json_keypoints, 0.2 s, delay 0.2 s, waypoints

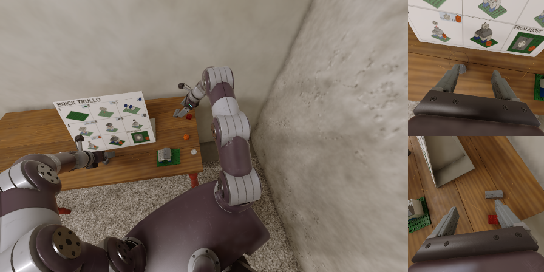R 611 -248 123, 37 49 -79, 80 -61 0, 83. L 551 219 98, 49 -22 -85, -39 -92 1, 73. Base. Camera 2 -37 784, 48 -28 -83, -51 -86 0
{"right": {"points": [567.0, -306.4, 218.4, 570.1, -216.6, 123.5, 652.2, -279.2, 123.2]}, "left": {"points": [492.2, 245.0, 199.5, 532.3, 176.3, 98.3, 568.8, 262.0, 97.4]}, "base": [0.0, 0.0, 0.000]}

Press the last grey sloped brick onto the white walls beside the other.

{"right": {"points": [636.7, -303.3, 166.4, 648.7, -212.8, 72.9, 726.2, -281.0, 73.9]}, "left": {"points": [492.2, 243.9, 199.7, 532.0, 176.5, 97.5, 568.3, 262.2, 97.5]}, "base": [0.2, 0.2, 0.000]}
